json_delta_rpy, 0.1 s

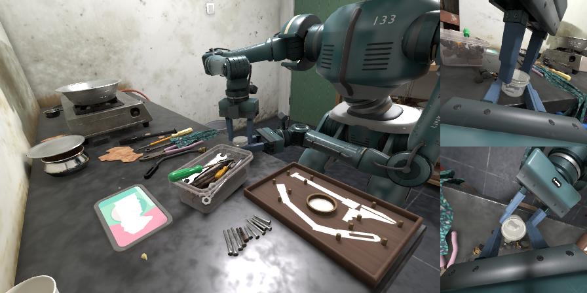R 381 -183 42, 0 1 -100, -48 88 0, 51. L 379 -181 12, 92 -38 0, -38 -92 1, 43. Base. Camera 803 306 330, -52 -74 -44, -79 61 -9

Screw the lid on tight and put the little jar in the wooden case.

{"right": {"position": {"x": 0.0, "y": 0.0, "z": -0.7}, "grip": 0.27}, "left": {"grip": 0.19}}
